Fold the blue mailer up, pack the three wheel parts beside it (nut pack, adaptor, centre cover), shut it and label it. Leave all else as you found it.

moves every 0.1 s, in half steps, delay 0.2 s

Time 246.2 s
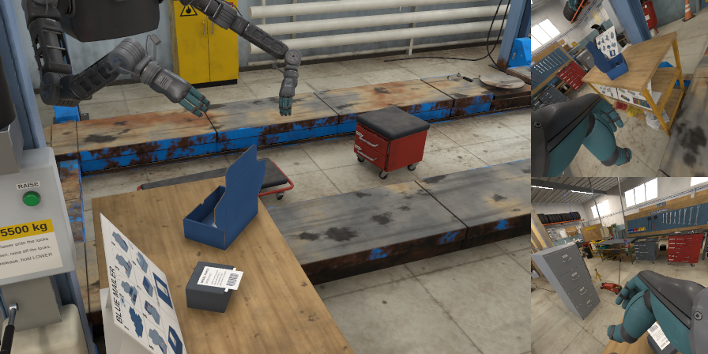C530 R458635579557571541559500419039t515520624i521573625m504574625r487574622e348643623 L523720768501600500521500598039t515480624i521426625m504426625r488426622e457631814

L497498480504496506500e505506493
L494498475505494508500e503510491
L491500467505492510500e505508491
L490498462507492511500e509508488
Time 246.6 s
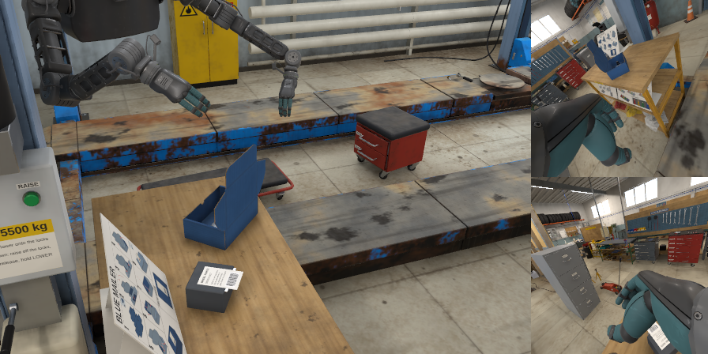C530 R458635579557571541559500419039t515520624i521573625m504574625r487574622e348643623 L522720764497600502518498598039t515480624i521426625m504426625r488426622e458632813

L490496458509490512500e507508488
L488494451509488512500e507510486
L488494446510486512500e510510484
L489490443511484510500e511510483
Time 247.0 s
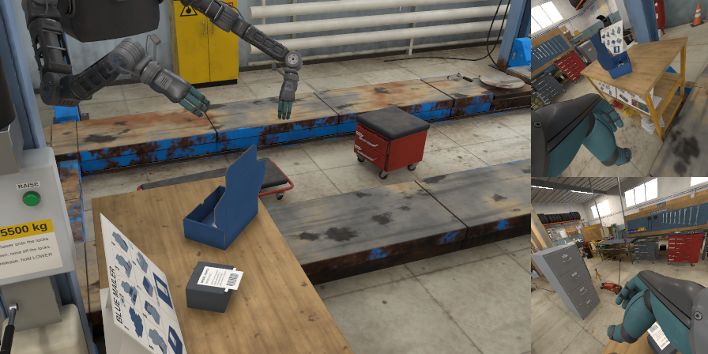C530 R458634579557571541559500419039t515520624i521573625m504574625r487574622e348643623 L519720756488599507511494599039t515480624i521426625m504426625r488426622e459634811

L490488441511482510500e511510483
L487486436513480511500e514510480
L489482432514478509500e515510478
L490478428512476507500e515510478
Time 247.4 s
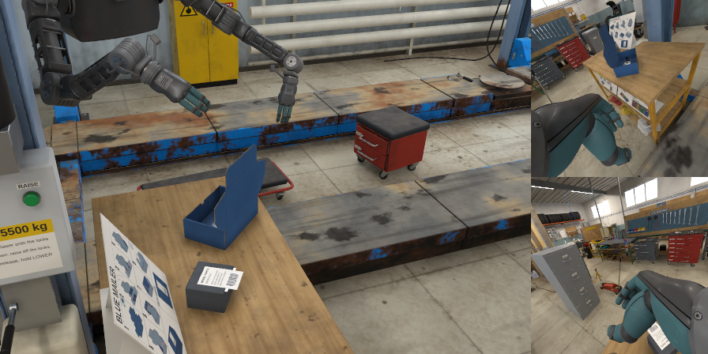C530 R458635579557571541559500419039t515520624i521573625m504574625r487574622e348643623 L516717744478596514500486599039t515480624i521426625m504426625r488426622e462636806

L489476426512474507500e515510476
L490474424513472505500e516510474
L492468423510470502500
L491464420508468501500
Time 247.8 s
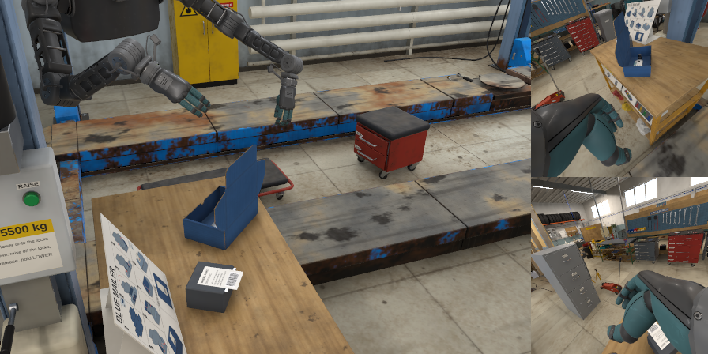C530 R458635579557571541559500419039t515520624i521573625m504574625r487574622e348643623 L514712728469593519483475595039t515480624i521426625m504426625r488426622e466638801

L492462418507466498500
L494458417505464498500e519504471
L493454419501464496500e520500473
L493450419498462493500e520500473
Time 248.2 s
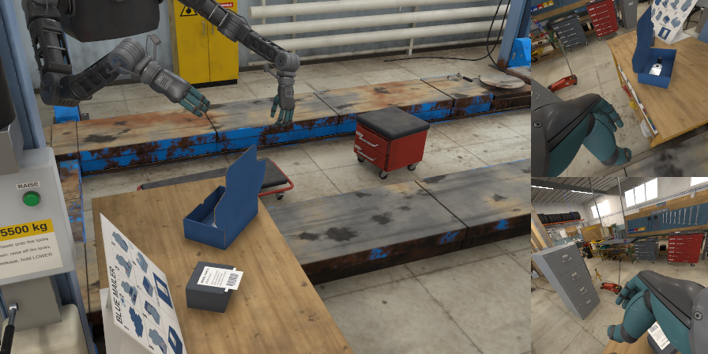C530 R458635579557571541559500419039t515520624i521573625m504574625r487574622e348643623 L512704710465592517460469586039t515480624i521426625m504426625r488426622e469640795

R500500500 L492446418494460493500e519500473
L493442419491460495500e519498471
L495440421488460493500e519498471
L494436423484462492500e517498472
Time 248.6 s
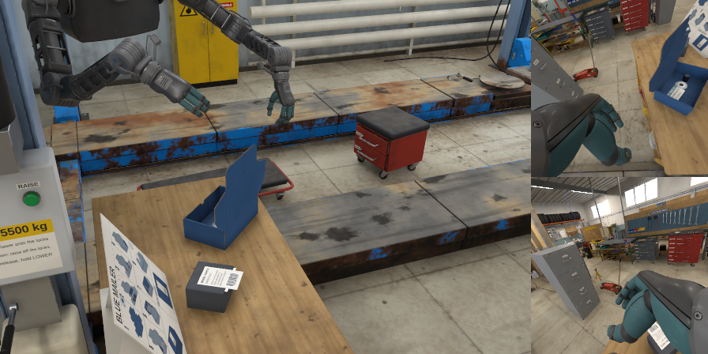C530 R458635579557571541559500419039t515520624i521573625m504574625r487574622e348642623 L510693692465594505436472571039t515480624i521426625m504426625r488426622e474639788

L490434428481462493500e516496474
L489430430479464494500e518494475
L489430436476466496500e518494475
L490430441474468497500e515494476
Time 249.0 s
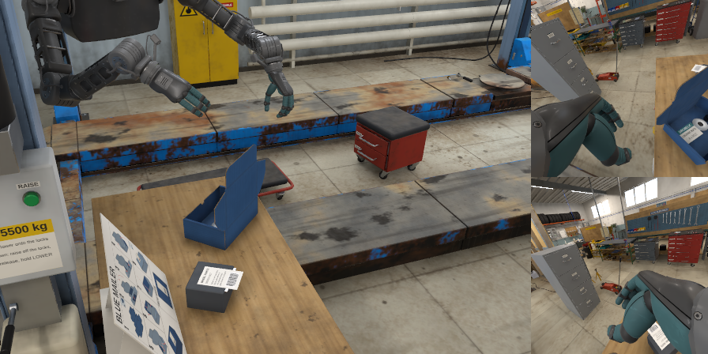C530 R458634579557571541559500419039t515520624i521573625m504574625r487574622e348643623 L509679675472595484416484552039t515480624i521426625m504426625r488426622e478639782

L486430444473470499500e515492478
L484430450471472498500e514492480
L484432456471474498500e511492481
L485436460472478500500e511492481
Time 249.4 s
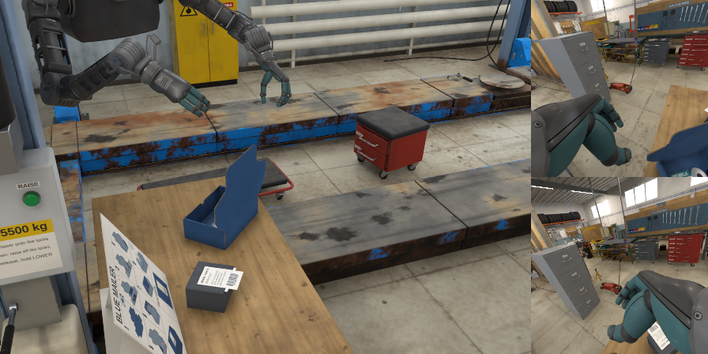C530 R458634579557571541559500419039t515520624i521573625m504574625r487574622e348643623 L506663661481590460406494533039t515480624i521426625m504426625r488426622e481637777

L485438465472480500500e511492483
L485444471474482501500e509494486
L484448475476486502500e509494486
L487454478478490503500e507494488
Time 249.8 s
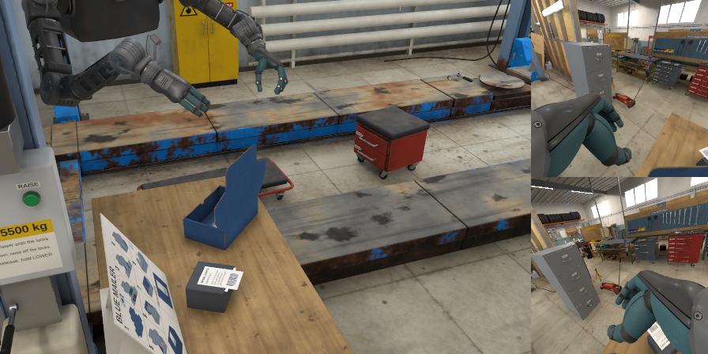C530 R458635579557571541559500419039t515520624i521573625m504574625r487574622e348643623 L503649652489579440402500517039t515480624i521426625m504426625r488426622e483635774

L489460483480490501500e505494491
L488466487484492503500e505494491
L491474490489494502500e505496493
L494482493491496501500e503498497
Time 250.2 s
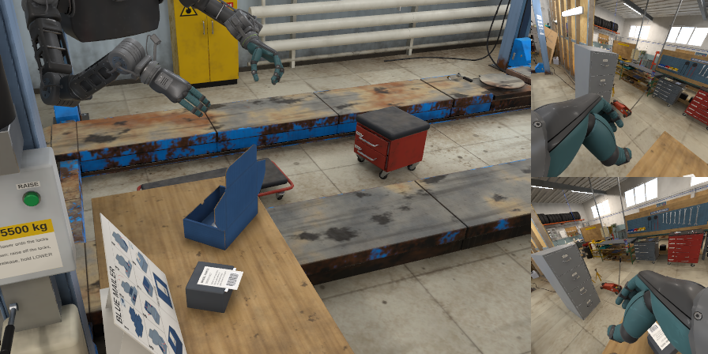C530 R458634579557571541559500419039t515520624i521573625m504574625r487574622e348642623 L501638647494569427400501509039t515480624i521426625m504426625r488426622e485634771

L495488496494498500500e503498499
hold
hold
hold
